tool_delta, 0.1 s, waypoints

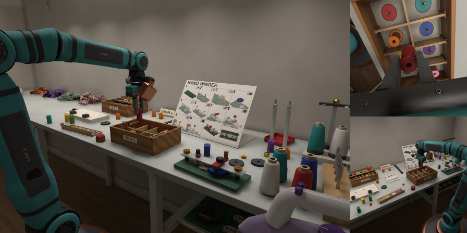R -169 262 1061, 1 100 0, 61 0 79, 27. Base. Camera 1220, 0 26 96, 100 1 0

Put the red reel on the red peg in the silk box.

R541480506500501501490 B500500500
